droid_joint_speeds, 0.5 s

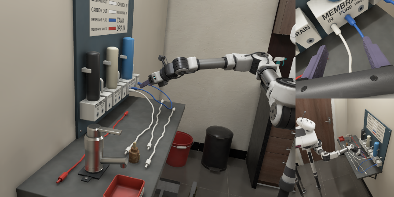R joints 89 107 -91 110 -125 52 69, 794 -335 148, 73 -38 -57, -46 -89 -1, 63. Torso joints 581. Camera 569 838 466, 17 -93 -31, -98 -20 7

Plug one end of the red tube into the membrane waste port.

[-0.50, 0.05, -0.08, 0.00, -0.12, 0.88, 0.81, 0.42, -0.001]
